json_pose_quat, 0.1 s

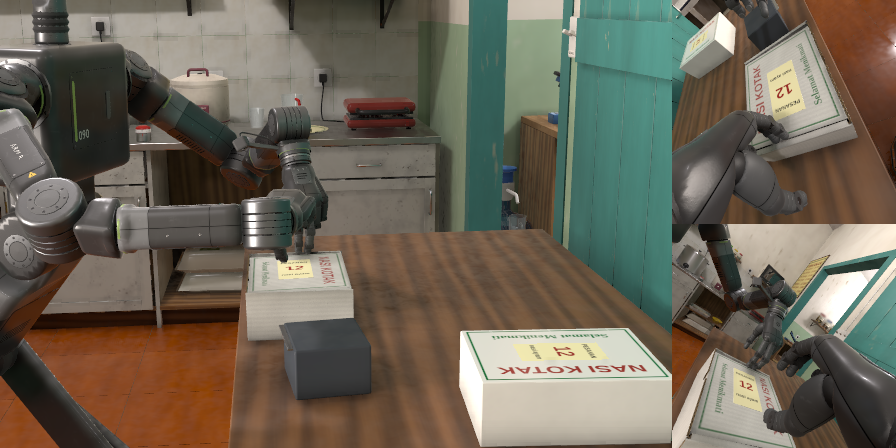R 502 -155 169, -9 66 -75, -10 74 67, 50, tips 15 14 125, 24 79 126, 6 79 126, -10 40 66, -22 39 59. L 439 88 105, -9 14 -99, -57 80 16, 71, tips 15 -7 124, 24 -91 126, 8 -94 126, -10 -40 66, -21 -39 60. Base. Camera 974 -1507 543, -27 93 -24, 96 27 -1
{"right": {"position": [0.502, -0.155, 0.169], "rotation": [0.027, 0.063, -0.932, -0.355], "gripper": 0.050, "thumb": [0.015, 0.014, 0.125], "index": [0.024, 0.079, 0.126], "middle": [0.006, 0.079, 0.126], "ring": [-0.010, 0.040, 0.066], "little": [-0.022, 0.039, 0.059]}, "left": {"position": [0.439, 0.088, 0.105], "rotation": [0.020, 0.303, -0.949, -0.078], "gripper": 0.071, "thumb": [0.015, -0.007, 0.124], "index": [0.024, -0.091, 0.126], "middle": [0.008, -0.094, 0.126], "ring": [-0.010, -0.040, 0.066], "little": [-0.021, -0.039, 0.060]}, "base": [0.000, 0.000, 0.000]}

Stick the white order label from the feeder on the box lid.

{"right": {"position": [0.503, -0.155, 0.169], "thumb": [0.015, 0.013, 0.125], "little": [-0.021, 0.039, 0.059]}, "left": {"position": [0.432, 0.125, 0.100], "rotation": [0.025, 0.305, -0.948, -0.085], "gripper": 0.057, "thumb": [0.015, -0.007, 0.125], "index": [0.024, -0.087, 0.126], "middle": [0.006, -0.088, 0.126], "ring": [-0.011, -0.040, 0.066]}}
